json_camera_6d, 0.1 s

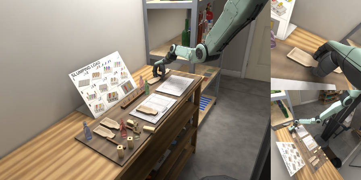R 180 -100 1461, -2 90 43, -62 -35 71, 32, tips 20 30 149, 31 83 150, 8 79 150, -14 48 80. Base. Camera 697, -10 -86 -50
{"arm": {"position": [0.180, -0.100, 1.461], "rotation": [-0.785, 0.254, -0.564, -0.619, -0.346, 0.705], "gripper": 0.032, "thumb": [0.020, 0.030, 0.149], "index": [0.031, 0.083, 0.150], "middle": [0.008, 0.079, 0.150], "ring": [-0.014, 0.048, 0.080]}, "base": [0.000, 0.000, 0.000]}

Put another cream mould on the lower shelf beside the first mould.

{"arm": {"position": [0.180, -0.099, 1.461], "rotation": [-0.785, 0.254, -0.565, -0.619, -0.345, 0.706], "gripper": 0.013, "thumb": [0.022, 0.054, 0.143], "index": [0.030, 0.072, 0.148], "middle": [0.008, 0.072, 0.147], "ring": [-0.014, 0.048, 0.076]}, "base": [0.000, 0.000, 0.000]}
